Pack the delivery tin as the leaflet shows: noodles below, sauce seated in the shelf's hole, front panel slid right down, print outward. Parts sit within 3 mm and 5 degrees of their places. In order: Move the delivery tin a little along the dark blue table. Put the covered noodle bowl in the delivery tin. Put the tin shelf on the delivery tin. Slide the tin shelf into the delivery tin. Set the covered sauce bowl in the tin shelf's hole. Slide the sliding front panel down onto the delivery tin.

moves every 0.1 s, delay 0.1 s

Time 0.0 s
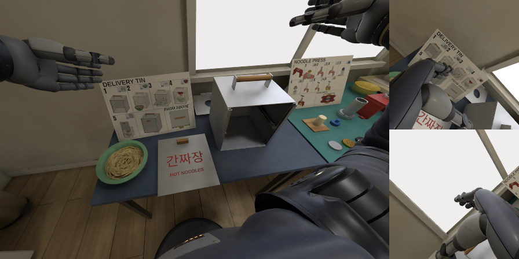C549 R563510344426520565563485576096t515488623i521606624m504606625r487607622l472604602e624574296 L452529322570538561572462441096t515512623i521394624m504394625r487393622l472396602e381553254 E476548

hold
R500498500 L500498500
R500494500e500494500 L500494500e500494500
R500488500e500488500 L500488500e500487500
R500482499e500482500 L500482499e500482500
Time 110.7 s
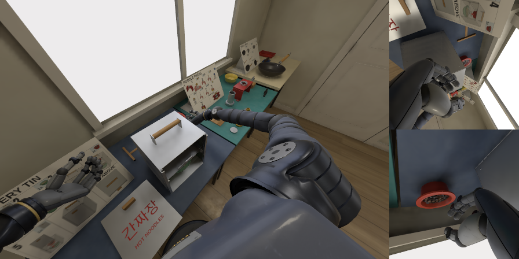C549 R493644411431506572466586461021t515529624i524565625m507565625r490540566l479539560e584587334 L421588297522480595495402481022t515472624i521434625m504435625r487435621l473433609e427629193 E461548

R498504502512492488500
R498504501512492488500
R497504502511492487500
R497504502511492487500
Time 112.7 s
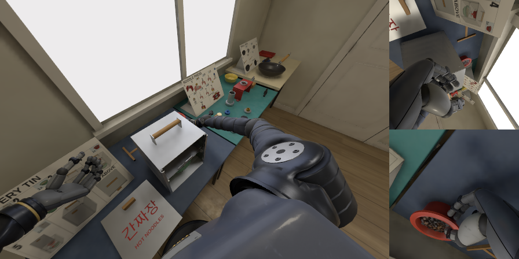C549 R483667416417512555510599493021t515529624i524565625m507565625r490540566l479539560e563598336 L421588297522480595495402481022t515472624i521434625m504435625r487435621l473433609e427629193 E461548

R491502507
R497500502
hold
hold
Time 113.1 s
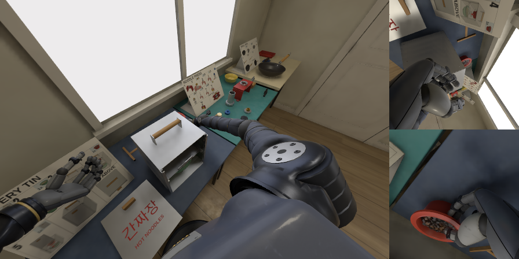C549 R480668417417513555510599493021t515529624i524565625m507565625r490540566l479539560e559599337 L421588297522480595495402481022t515472624i521434625m504435625r487435621l473433609e427629193 E461548

R500500500t500503500i500497500m500496500
Rt500504500i500496500
Rt500504500i500496500m500495500
Rt500504500i500495500m500495500
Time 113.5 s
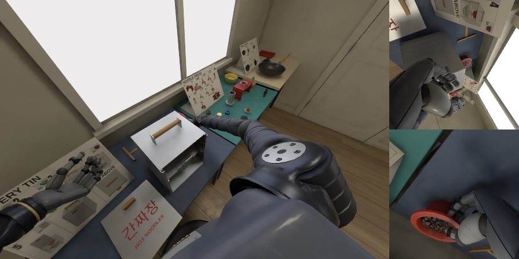C549 R481668417417513555511599493013t515533624i524561625m507561625r490540566l479539560e559599337 L421588297522480595495402481022t515472624i521434625m504435625r487435621l473433609e427629193 E461548

Rt500503500i500495500m500495500
Rt500503500i500495500m500495500
Rt500504500i500499500m499500500
Ri500501500
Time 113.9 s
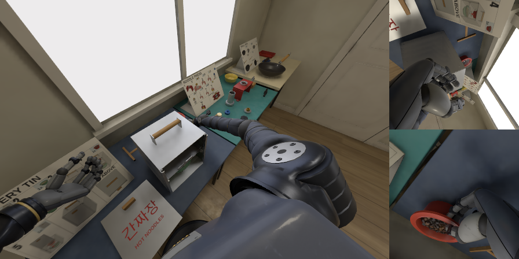C549 R481668417417513555511599493005t515537624i524557626m507557626r490540566l479539560e559599337 L421588297522480595495402481022t515472624i521434625m504435625r487435621l473433609e427629193 E461548

Rt500504500
Rt500504500m500501500
Rt500504501
Rt500504499i499496499m500496499l500500499
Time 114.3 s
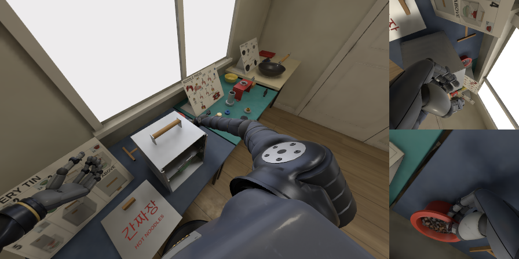C549 R480668417417513555511599493003t515541625i524559626m506559626r490540566l479539560e559599337 L421588297522480595495402481022t515472624i521434625m504435625r487435621l473433609e427629193 E461548

Rt502515493i498490497m500490496r500501498l500501498
Rt503526486i497484494m499485493r500500497l501500497
Rt504529484i497484493m499485492r500500497l501501497
Rt504529485i497484493m499485492r500500497
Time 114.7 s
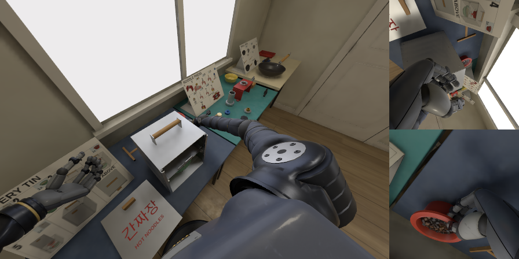C549 R481668417417513555511599493000t515543624i524557625m506557625r490540563l479539557e559599336 L421588297522480595495402481022t515472624i521434625m504435625r487435621l473433609e427629193 E461548

Rr500500497l501500498
Rr500500497l500500498
Rr500500497l500500498
hold
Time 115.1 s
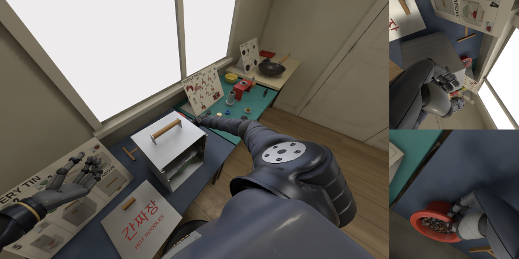C549 R480668417417513555511599493000t516542624i524556625m507557625r490540559l479540554e559599337 L421588297522480595495402481022t515472624i521434625m504435625r487435621l473433609e427629193 E461548

Rr500501497l500501498
R500499500
R499499501
Rr499501499l500501498
hold
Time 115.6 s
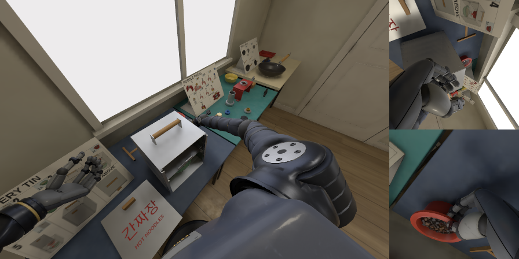C549 R480668418418513555511599493000t516542624i524556625m507557625r490541557l479541552e559599337 L421588297522480595495402481022t515472624i521434625m504435625r487435621l473433609e427629193 E461548

hold
R500490499504500505500r500502499 L499495505500502504500
R500480499507500509500 L497490512500504508500
R501473500506500509500 L496485519500506512500
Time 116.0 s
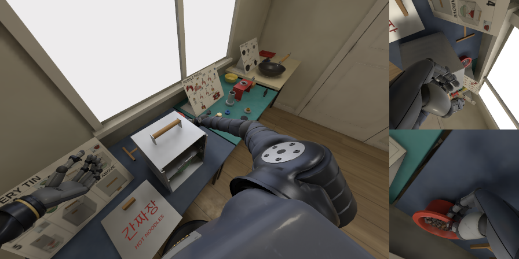C549 R480664417417505555504600497000t516542624i524556625m507556624r490543556l478542551e562600335 L420586300526482595501402481022t515472624i521434625m504435625r487435621l473433609e423627196 E461548

R500466501505500508500 L496480523501508516500
R500461500505500506500 L497478523501508517500
R500459498504499505500 L498478521501508517500
R502458497503497504500 L501478519500509518500
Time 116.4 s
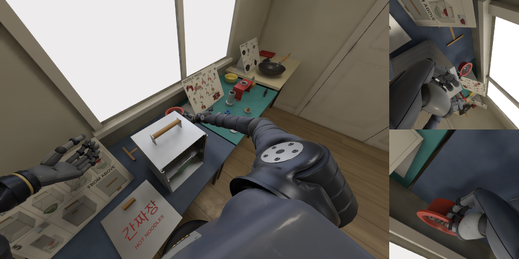C549 R481648418417495555496600503000t516541624i524556625m507556624r490543556l478542551e571593337 L420578309541489591522405479022t515472624i521434625m504435625r487435621l473433609e411619209 E461548

R503457496502495503500 L503478518500509518500
R505457494501493502500 L504478516501508517500
R506456491500493501500 L505478514501508517500
R508456488500493501500t504531484i496486494m498487494 L507478512501508517500
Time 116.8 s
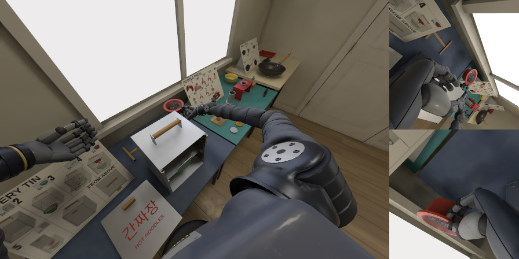C549 R483630415412493548494600503000t516541624i524556625m507556624r490543556l478542551e580584337 L421569317554502584544414474022t515472624i521434625m504435625r487435621l473433609e402608220 E461548

R510456486501492501500 L509477511501508517500
R512459484501492501500 L511477509500509517500
R514460483501492501500 L512477507500509517500
R516461481500492501500 L513478506501508517500
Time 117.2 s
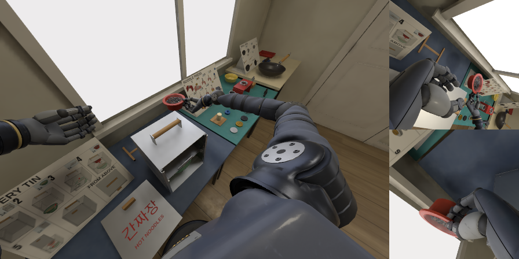C549 R488612408408493538493600503000t515541624i523556625m506555624r490543556l478542551e590574335 L426560321562517577561428467022t515472624i521434625m504435625r487435621l473433609e397597230 E461548

R517463478500491501500 L515477504501508517500
R518466476501490501500 L518477502501508517500
R518469476501490501500 L519478500501509518500
R516476480500492501500 L521478498501509518500
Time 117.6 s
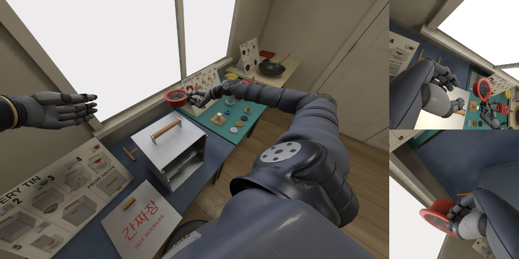C549 R496597398403493525493600502000t515541624i523556625m506555624r490543556l478542551e600562330 L434550323564534569573446458022t515472624i521434625m504435625r487435621l473433609e394585238 E461548

R511483486500493501500 L521478497500508516500
R506492493 L518482497500506513500
R502497498 L513487498501505510500
L507493498501503505500
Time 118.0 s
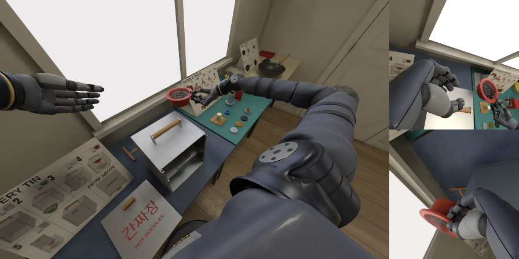C549 R499593394402493519493600502000t515541624i523556625m506555624r490543556l478542551e603557328 L441543322563547562578462450022t515472624i521434625m504435625r487435621l473433609e394574244 E461548

Rt505531483i498485494m500489495
R499499500500500502500
hold
hold
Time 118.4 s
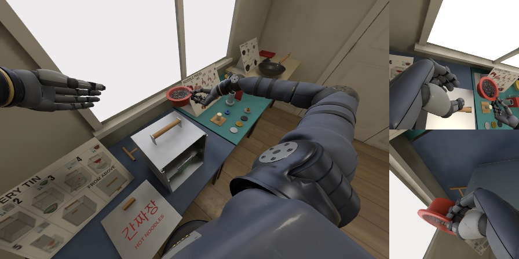C549 R499593394402492519492600502000t515541624i524555625m507556625r490543556l478542551e603557328 L442543321563547562578463449022t515472624i521434625m504435625r487435621l473433609e394573245 E461548

hold
B500500495
B500500485
R500498499 B501500473
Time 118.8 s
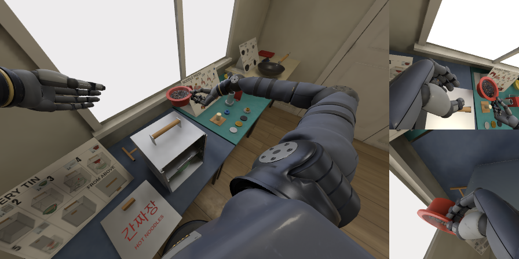C549 R499593394402492519492600502000t516541624i524555625m507556625r490543556l478542551e604557328 L442543321563547562578463449022t515472624i521434625m504435625r487435621l473433609e394573245 E461548

L502499500 B501500463
R503499500 L503499501 B501500454
B501500446
B502500439
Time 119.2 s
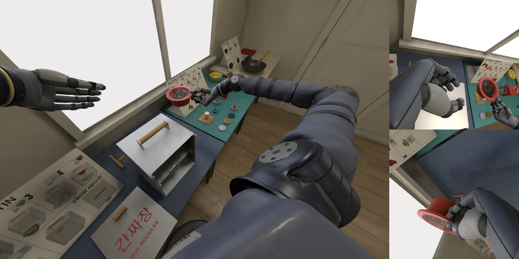C549 R500593394402492519492600502000t515541624i524555625m507556625r490543556l478542551e604557328 L442543322563547562578463449022t515472624i521434625m504435625r487435621l473433609e394573245 E461548

B502500433
R500499500 B502500427
R501499500 L501500500 B502500424
B502500422
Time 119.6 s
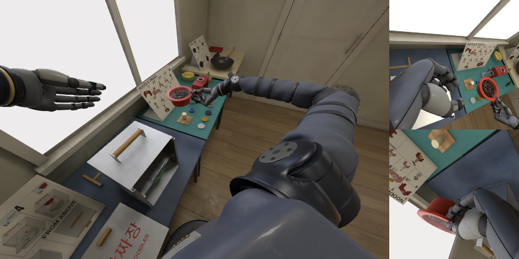C549 R500593394402492519492600502000t515541624i524555625m507556625r490543556l478542551e604557328 L442543322563547562578463449022t515472624i521434625m504435625r487435621l473433609e394573245 E461548

B502500421
B502500422
B502500425
B502500428
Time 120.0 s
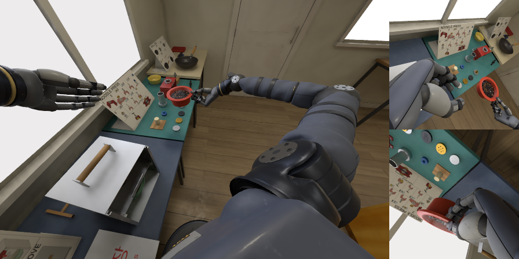C549 R500593394402492519492600502000t515541624i524555625m507556625r490543556l478542551e604557328 L442543322563547562578463449022t515472624i521434625m504435625r487435621l473433609e394573245 E461548

B502500433
B502500440
B501500449
R498498499t505532483i497487495 B501500457
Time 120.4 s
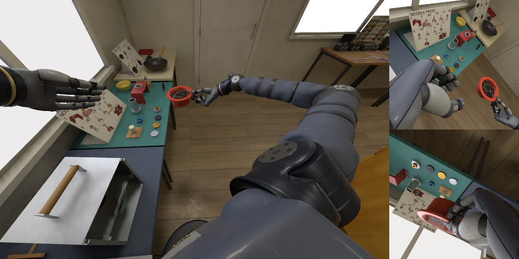C549 R500593394402492519492600502000t515541624i524555625m507556625r490543556l478542551e603557327 L442543322563547562578463449022t515472624i521434625m504435625r487435621l473433609e394573245 E461548

L498499497 B501500466
R498498499 B501500476
R498499499 B500500487
R497499499 B499500494
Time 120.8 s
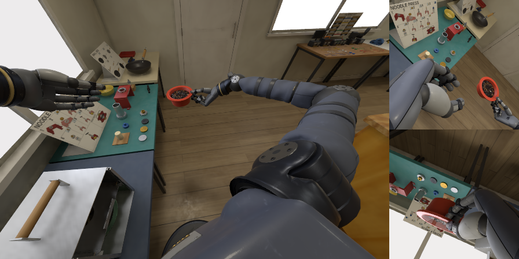C549 R499593394402492519492600502000t516541624i525555625m507556625r490543556l478542551e603557328 L442543321563547562578463449022t515472624i521434625m504435625r487435621l473433609e394573245 E461548

L499500498 B495500491
B488500479
B482501466
R505497497 B476501454
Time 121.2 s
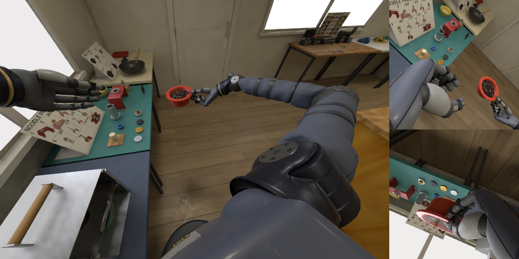C549 R499594394402492519492600501000t516541624i525555625m507556625r490543556l478542551e605557327 L442543321563547562578463449022t515472624i521434625m504435625r487435621l473433609e395573244 E461548

R505497498 L506498498 B470501445
R503498498 B466502438
L500499498 B463502431
B461503427
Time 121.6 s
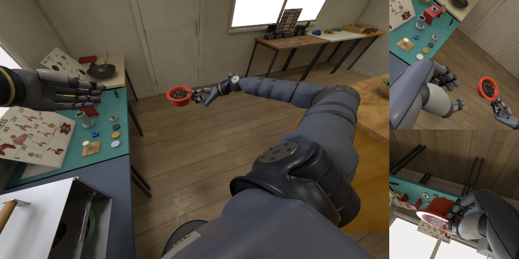C549 R500593394402492519492600502000t516541624i525555625m507556625r490543556l478542551e604557327 L442543322563547562578463449022t515472624i521434625m504435625r487435621l473433609e394573244 E461548

B460503425
R501498499 L501499498 B460503425
B461503428
B463503431
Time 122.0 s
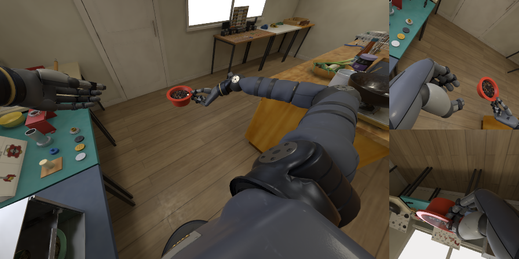C549 R500593394402492519492600502000t516541624i525555625m507556625r490543556l478542551e603557327 L442543322563547562578463449022t515472624i521434625m504435625r487435621l473433609e394573245 E461548

B466502438
R497499499 B470502446
B475501455
R497499500 B481501465
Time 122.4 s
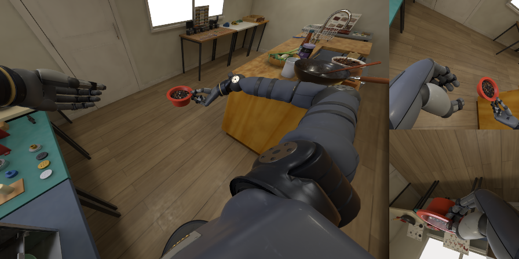C549 R500593394402492519492600502000t516541624i525555625m507556625r490543556l478542551e603557328 L442543322563547562578463449022t515472624i521434625m504435625r487435621l473433609e393573245 E461548

R496499500 B488501477
L496501500 B494501488
R495500501 L496501500 B497501503
B496501517
